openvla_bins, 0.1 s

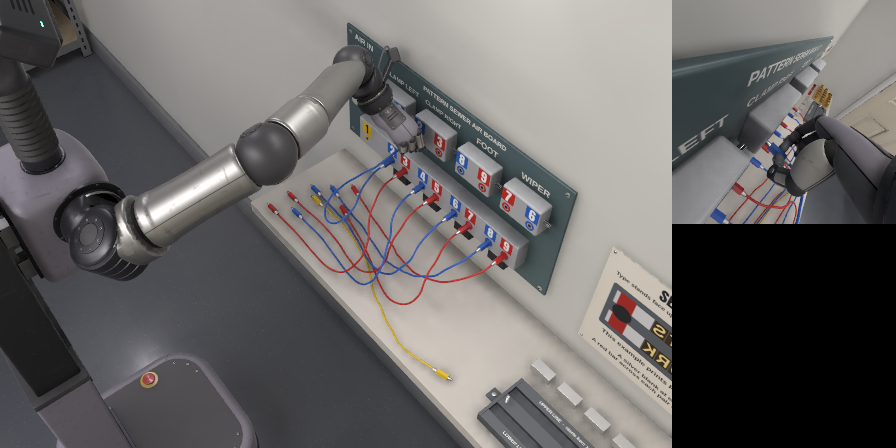R 137 -147 1414, 21 41 89, 64 63 -44, 1, tips 15 29 91, 15 47 92, 5 38 53, -8 36 47. Base. Camera 1269, -4 -63 -77

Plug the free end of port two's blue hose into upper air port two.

129 128 128 122 133 124 0 128 130 126 128 126 126 128 128 128 128 128 128 128 128 128
